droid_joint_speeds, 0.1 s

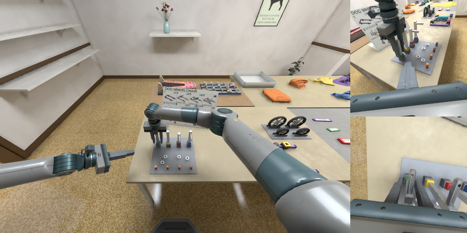R joints 72 -1 -91 73 -107 84 74, 596 116 59, -1 0 -100, 1 -100 0, 38. L joints 61 80 -102 130 -149 5 -152, 464 235 141, 48 -72 -50, -83 -55 0, 0. Torso joints 805. Base. Head 0 43. Camera 138 3 710, 73 0 -68, 0 -100 0

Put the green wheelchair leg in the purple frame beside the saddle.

[-0.01, -0.02, 0.01, -0.03, 0.01, 0.02, 0.06, 1.00, 0.00, 0.00, 0.00, 0.00, 0.00, 0.00, 0.00, 1.00, 0.000, 0.000, 0.000, 0.00, 0.00, 0.00]
